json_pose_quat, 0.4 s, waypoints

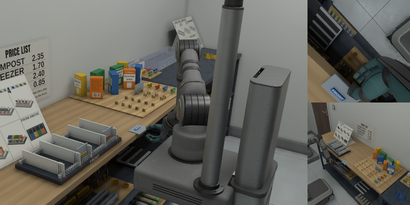R 374 -322 4, 98 -2 -21, -21 1 -98, 22, tips 13 22 104, 18 57 105, 4 57 105. Base. Camera -300 1081 757, 40 -84 -36, -89 -45 6
{"arm": {"position": [0.374, -0.322, 0.004], "rotation": [0.442, -0.544, 0.555, -0.449], "gripper": 0.022, "thumb": [0.013, 0.022, 0.104], "index": [0.018, 0.057, 0.105], "middle": [0.004, 0.057, 0.105]}, "base": [0.000, 0.000, 0.000]}

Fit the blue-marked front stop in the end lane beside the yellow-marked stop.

{"arm": {"position": [0.402, -0.323, 0.002], "rotation": [0.442, -0.547, 0.553, -0.447]}}
